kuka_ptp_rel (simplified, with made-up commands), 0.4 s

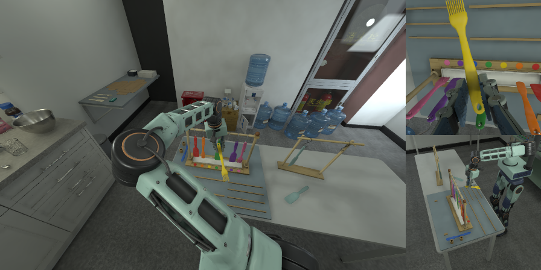R joints -75 65 -83 102 -122 -69 144, 506 147 1051, 10 -18 -98, -25 95 -20, 19. Torso joints 457. Base. Camera 2 150 1600, 73 13 -67, 17 -98 0

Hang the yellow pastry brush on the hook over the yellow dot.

PTP_REL {A1 1.87, A2 -0.19, A3 3.05, A4 -1.88, A5 10.39, A6 1.62, A7 11.73}
GRIP(11.0)
